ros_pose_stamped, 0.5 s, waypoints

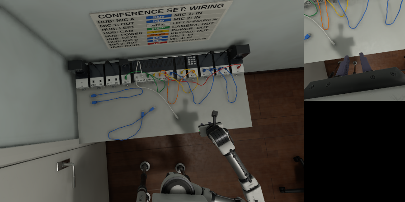R 521 -175 191, 25 1 -97, 21 -98 5, 32. Base. Camera 489 109 1319, 13 1 -99, 4 -100 0
pose: {position: {x: 0.5211, y: -0.1751, z: 0.1911}, orientation: {x: 0.987, y: 0.105, z: 0.124, w: 0.010}}
gripper: {position: 0.0315}
base: {forward: 0.0000, left: 0.0000, turn_left: 0.000}

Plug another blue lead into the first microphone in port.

pose: {position: {x: 0.5293, y: -0.1255, z: 0.1772}, orientation: {x: 0.939, y: 0.333, z: 0.010, w: 0.088}}
gripper: {position: 0.0314}
base: {forward: 0.0002, left: -0.0001, turn_left: 0.000}
